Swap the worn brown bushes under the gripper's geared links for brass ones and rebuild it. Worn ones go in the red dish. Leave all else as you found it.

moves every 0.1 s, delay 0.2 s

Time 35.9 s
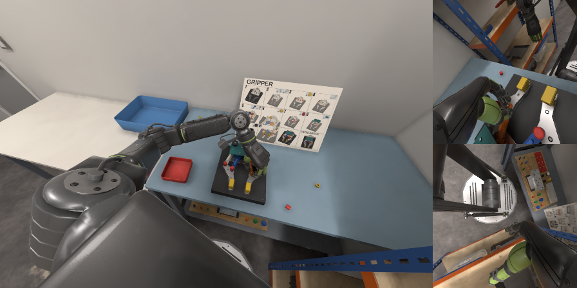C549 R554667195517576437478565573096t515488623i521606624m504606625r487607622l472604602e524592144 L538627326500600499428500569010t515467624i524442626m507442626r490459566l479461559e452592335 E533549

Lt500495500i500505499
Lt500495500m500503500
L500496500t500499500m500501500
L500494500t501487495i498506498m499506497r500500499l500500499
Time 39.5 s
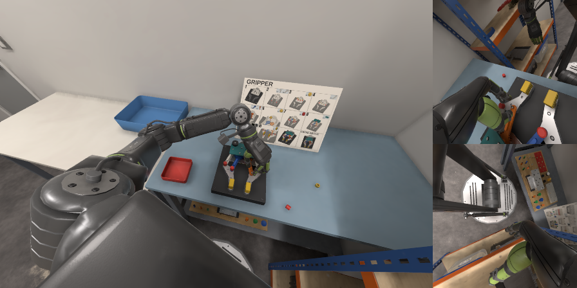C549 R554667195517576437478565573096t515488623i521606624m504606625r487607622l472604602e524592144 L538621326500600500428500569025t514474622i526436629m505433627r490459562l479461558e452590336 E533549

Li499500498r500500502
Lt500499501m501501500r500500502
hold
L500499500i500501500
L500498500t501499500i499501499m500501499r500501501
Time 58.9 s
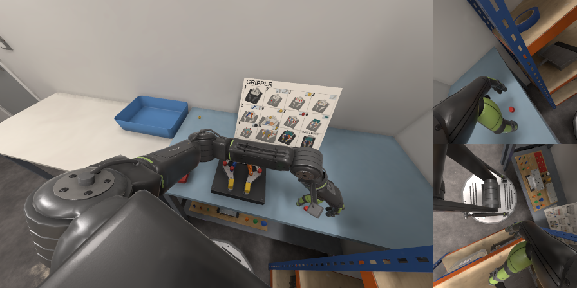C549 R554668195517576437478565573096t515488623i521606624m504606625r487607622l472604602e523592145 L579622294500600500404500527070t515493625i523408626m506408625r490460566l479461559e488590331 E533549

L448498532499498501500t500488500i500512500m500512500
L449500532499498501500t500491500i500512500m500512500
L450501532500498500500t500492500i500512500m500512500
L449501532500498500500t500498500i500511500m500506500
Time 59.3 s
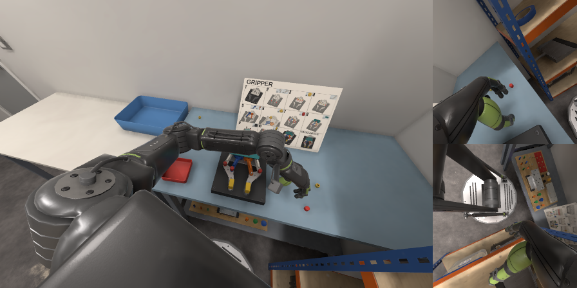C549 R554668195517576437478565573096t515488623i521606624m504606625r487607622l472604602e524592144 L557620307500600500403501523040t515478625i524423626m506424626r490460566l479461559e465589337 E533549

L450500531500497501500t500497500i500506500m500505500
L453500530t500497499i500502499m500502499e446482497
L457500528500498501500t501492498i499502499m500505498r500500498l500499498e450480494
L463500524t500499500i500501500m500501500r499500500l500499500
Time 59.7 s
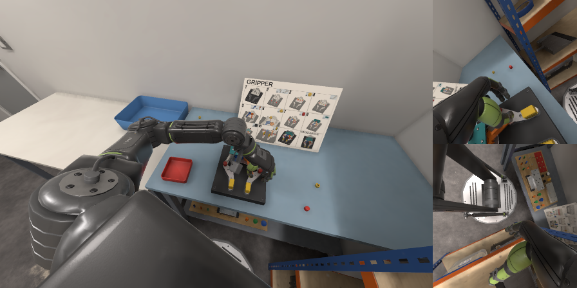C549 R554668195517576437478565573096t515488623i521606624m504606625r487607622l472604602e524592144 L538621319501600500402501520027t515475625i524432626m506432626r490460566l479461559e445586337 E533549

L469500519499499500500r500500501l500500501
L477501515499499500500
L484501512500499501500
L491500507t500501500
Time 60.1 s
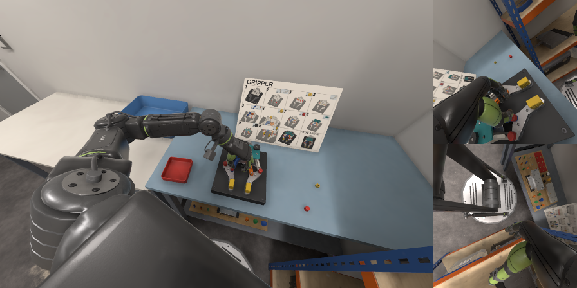C549 R554667195518576437478565573096t515488623i521606624m504606625r487607622l472604602e524592144 L522621328501600500402501518024t515472624i524433625m506433625r490460566l479461560e426578334 E533549

L496500503
L499500501
hold
hold
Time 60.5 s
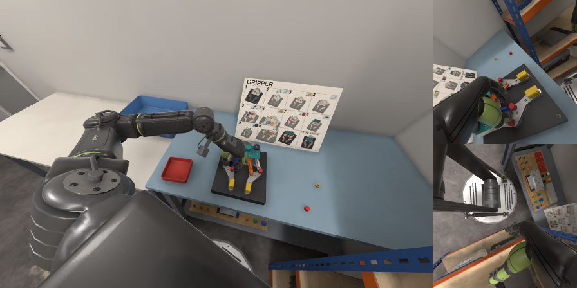C549 R554667195518576437478565573096t515488623i521606624m504606625r487607622l472604602e524592144 L518621331500600500402500518025t515473624i524433625m506433625r490460566l479461560e422576332 E533549

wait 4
L502499500
L503499500
hold
hold
hold
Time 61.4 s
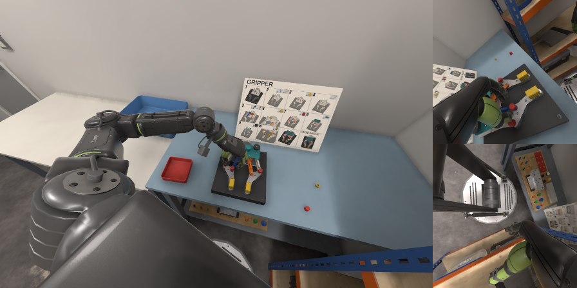C549 R554667195518576437478565573096t515488623i521606624m504606625r487607622l472604602e524592144 L519621331500600500402500518025t515473624i524433625m506433625r490460566l479461560e422576332 E533549

L500505499500499500500
L500511498
L500512498
L501509500
L501507500
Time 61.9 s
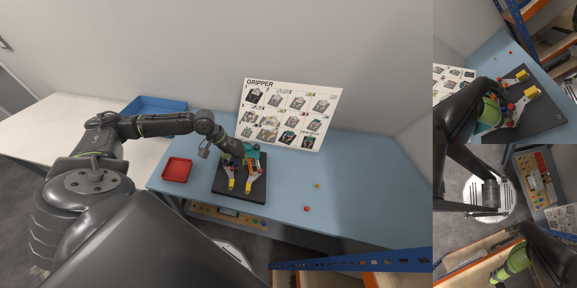C549 R554667195518576437478565573096t515488623i521606624m504606625r487607622l472604602e524592144 L519623330500600500401500517025t515473624i524433625m506433625r490460566l479461560e422577332 E533549

L501505500t500495500i500505500m500505500
hold
Lt500495500i500505500m500505500
L501500500t500495500i500505500m500505500
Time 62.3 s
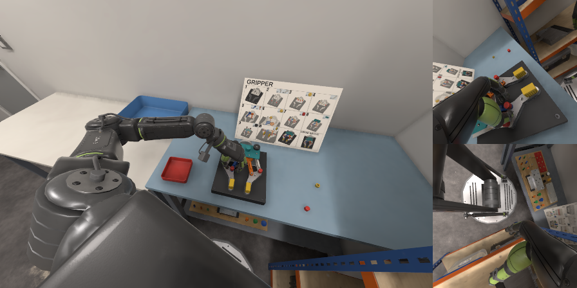C549 R554667195518576437478565573096t515488623i521606624m504606625r487607622l472604602e524592144 L519627330500600500401500517023t515472624i524435625m506435625r490460566l479461560e422578331 E533549

Lt500496500i500505500m500505500
Lt500495500i500505500m500505500
Lt500501500i500504500m500500499
Lt501489496i499505498m500505497r500500499l500500499
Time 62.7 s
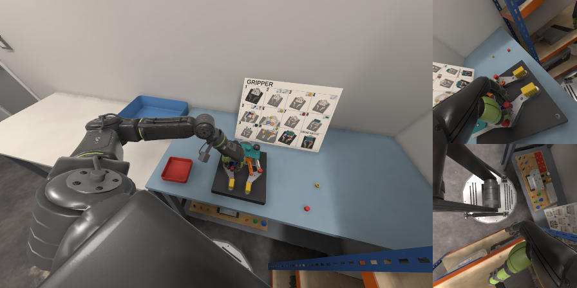C549 R554667195518576437478565573096t515488623i521606624m504606625r487607622l472604602e524592144 L519627330500600500401500517011t515467625i524441626m506441626r490460566l479461560e422578331 E533549

Lt502479492i498508496m500509495r500500497l501500497
Lt502476490i498510495m500511495
L501499500t501482494i498508497m500509496r500500497l501499497
L501497500t501483494m499510496r500500497
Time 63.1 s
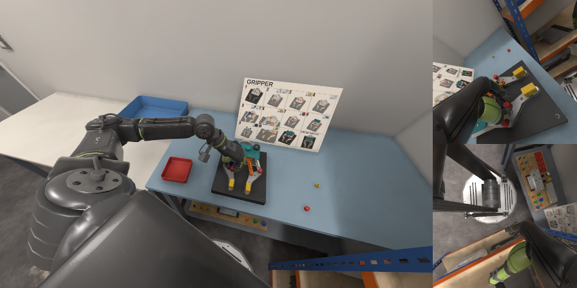C549 R554667195518576437478565573096t515488623i521606624m504606625r487607622l472604602e524592144 L519627330500600500401500517007t515465624i524443625m506442625r490460565l479461559e422578331 E533549

L501495500l500500498
L501492500r500500497l500500498
L501489500
L501488500t502481493i498509497m500510495r499500497l500499498
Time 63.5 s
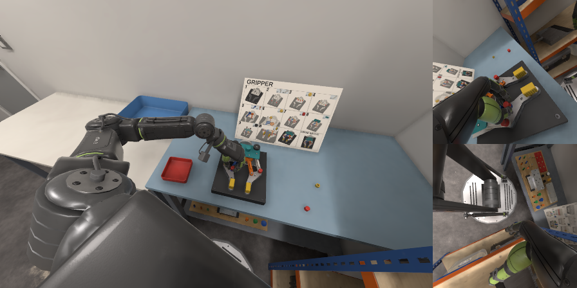C549 R554667195518576437478565573096t515488623i521606624m504606625r487607622l472604602e524592144 L519626330500600500401500517007t516464624i524443625m506442625r491460561l479460555e422578331 E533549

L500489500t502480492i498510496m500511494r499499498l500499498
Lr500499498l500499498
L501498500
Lt502480492r500499499l500499499
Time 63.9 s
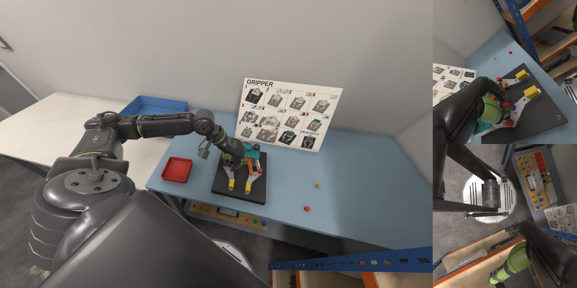C549 R554667195518576437478565573096t515488623i521606624m504606625r487607622l472604602e524592144 L519622331500600500401500517006t515464624i524444625m506442625r490460558l478459552e422576332 E533549

Lt502479492m499512495
L500499500t502480492m500511495r499499499
L495498502t501483493i497508496m500510495r499499499
L487496506t501484494i497508497m500509496r500498499
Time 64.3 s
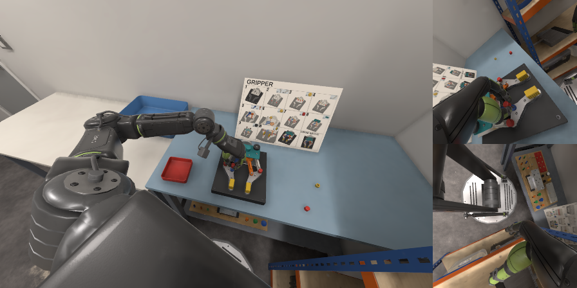C549 R554667195518576437478565573096t515488623i521606624m504606625r487607622l472604602e524592144 L519622330500600500401500517005t516463624i524444625m506442625r490459557l478458551e422576332 E533549

L477496510t501485495i498507497
L468498513t501485495
L458500516t501486495
L453504519i498507498m500508496
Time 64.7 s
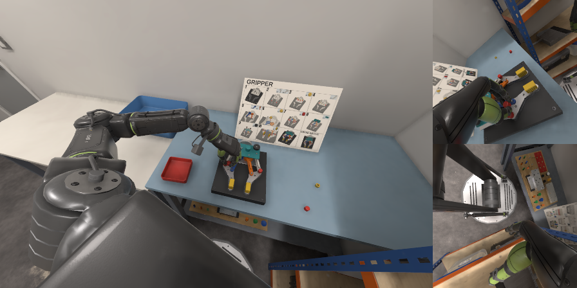C549 R554667195517576437478565573096t515488623i521606624m504606625r487607622l472604602e524592144 L513620333500600500401500517006t515464624i524443625m506442625r490457556l478458551e416573329 E533549

L459517517t501487495i498506498
L470530513t500487496
L483535508
L492533504
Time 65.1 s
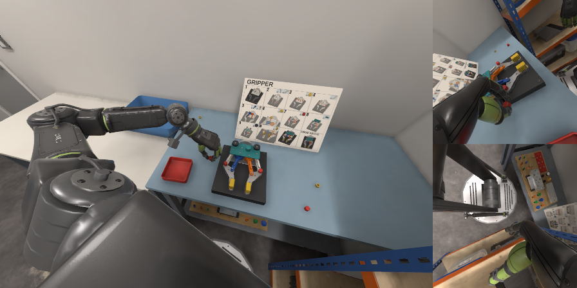C549 R554667195518576437478565573096t515488623i521606624m504606625r487607622l472604602e524592144 L495623340501600500401501517007t515464624i524443625m506442625r490457556l478458551e404563321 E533549

L498527501
L500520500
L501512500
L501505500
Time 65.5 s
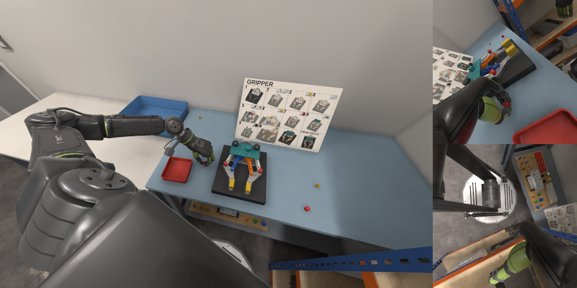C549 R554667195518576437478565573096t515488623i521606624m504606625r487607622l472604602e524592144 L489637342500600499401500517007t515465624i523443625m506442625r490457556l478458551e403565320 E533549

hold
hold
hold
L501501500
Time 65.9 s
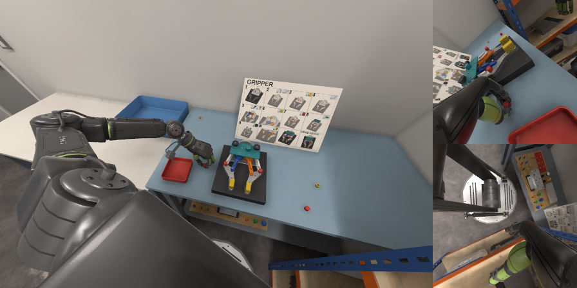C549 R554668195518576437478565573096t515488623i521606624m504606625r487607622l472604602e524592145 L489640342500600500401500517007t515465624i523443625m506442625r490457556l478458551e403566320 E533549

L501500500t501490497i499505499m500506498
Lt500497499i500502499m500502499
Lt500501500i500499500m500499500
Lt500503500i500497500m500497500
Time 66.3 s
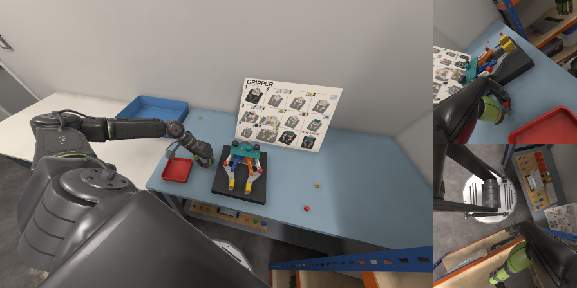C549 R554667195518576437478565573096t515488623i521606624m504606625r487607622l472604602e524592145 L489640342500600500401500517007t515464624i523443625m506442625r490457556l478458551e403566320 E533549

Lt500505500i500495500m500495500
Lt500511500i500490499m500491499r500502504l501502502
Lt501512501i500491500m500491500l500501503
Lt501510500i500495500m500495500r500502507l500502506
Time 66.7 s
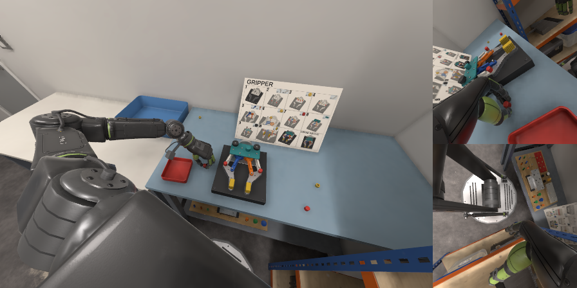C549 R554667195518576437478565573096t515488623i521606624m504606625r487607622l472604602e524592144 L489640342500600500401500517013t514467624i524440625m506438625r490457556l478458551e403566320 E533549

L502499500t501507500m500499500r500500504
L502493500m500501500r500500504l500500503
L502485500t500500501l501500502
L502476501500497500500t499496500r500500502
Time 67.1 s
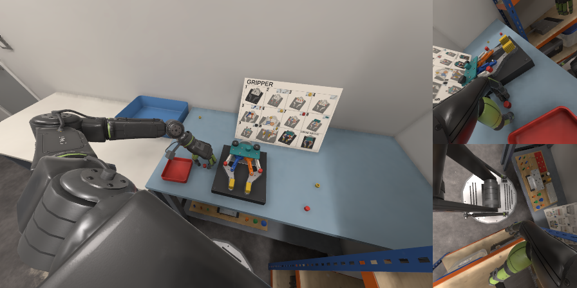C549 R554667195518576437478565573096t515488623i521606624m504606625r487607622l472604602e524592144 L489640342500600500401500517032t515478624i524432625m506430625r490459562l478461557e403566320 E533549

L505468502500493500500
L511463506500484500500t500497500r500501501l500500501
L516463510500474500500r500501501
L520473511499468500500
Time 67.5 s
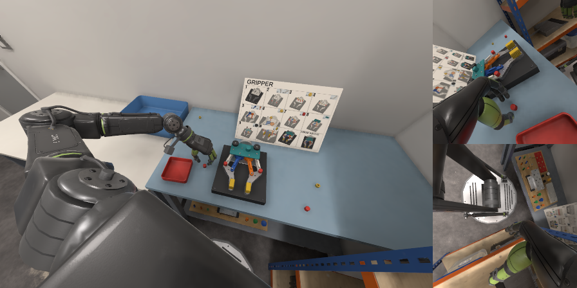C549 R554667195518576437478565573096t515488623i521606624m504606625r487607622l472604602e524592144 L490629343500600500400500509030t515476624i524432625m506431625r490459565l479461559e401561319 E533549

L521484511499465500500
L523491512499464500500
L523493513500463500500e520519517
L522495512500466500500
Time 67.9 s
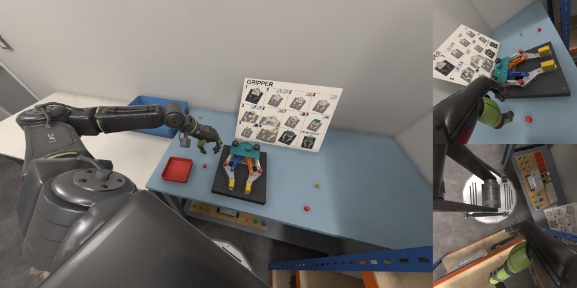C549 R554667195518576437478565573096t515488623i521606624m504606625r487607622l472604602e524592144 L497619347500600500405500468029t515475624i524432625m506431625r490460566l479461560e403562320 E533549

L519495510500470500500
L515496507500475500500
L512497506500481500500
L509498504500486501500
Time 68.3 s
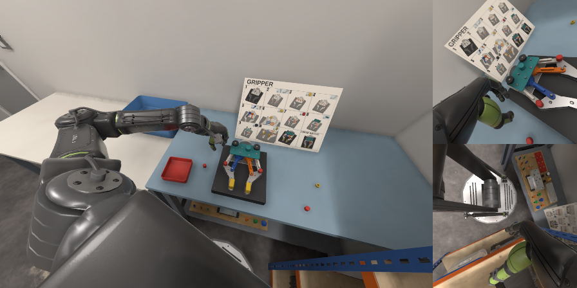C549 R554667195518576437478565573096t515488623i521606624m504606625r487607622l472604602e524592144 L505617352500600500433500426029t515475624i524432625m506431625r490460566l479461560e413571328 E533549

L506499503500491501500
L504500501500496500500
hold
hold
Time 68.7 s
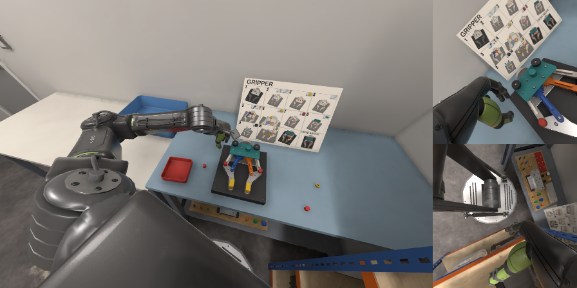C549 R554667195518576437478565573096t515488623i521606624m504606625r487607622l472604602e524592144 L509616354500600500451500413029t515475624i524432625m506431625r490460566l479461560e421576331 E533549

L500500500500500501500
hold
Lt503498500i500497501
Lt524489499i501484501m500489503r500500502l500500501
